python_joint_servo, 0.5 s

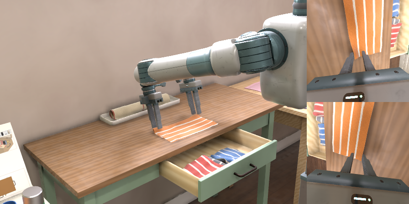R joints 77 14 -103 54 100 -83 -51, 673 -126 894, -29 0 -96, 96 -1 -29, 33. L joints 75 15 -96 53 94 -87 -53, 678 145 894, -29 1 -96, -96 1 29, 33. Torso joints 846. Base. Camera -589 1182 1622, 73 -59 -34, -64 -77 -4
right.servo_j([1.350, 0.238, -1.791, 0.934, 1.740, -1.448, -0.884])
right.gripper.move(0.033)
left.servo_j([1.304, 0.267, -1.672, 0.926, 1.634, -1.511, -0.924])
left.gripper.move(0.033)
torso.move(0.846)
base.move(0.000, 0.000, 0.000)

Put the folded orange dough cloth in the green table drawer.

right.servo_j([1.440, 0.354, -1.797, 1.217, 1.659, -1.371, -0.706])
right.gripper.move(0.043)
left.servo_j([1.385, 0.377, -1.688, 1.211, 1.583, -1.433, -0.632])
left.gripper.move(0.038)
